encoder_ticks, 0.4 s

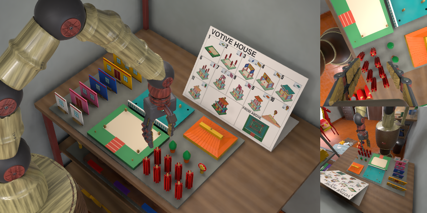R joints 18 9 33 105 0 34 -84, 484 -146 183, -1 0 -100, 92 -39 -1, 67. Torso joints 253. Base. Camera -306 -777 1461, 52 41 -75, 62 -78 0
2251,2147,2424,3243,2046,2430,1087,67,253,0,0,2048

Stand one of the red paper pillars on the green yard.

2239,2182,2449,3231,2059,2378,881,36,253,0,0,2048
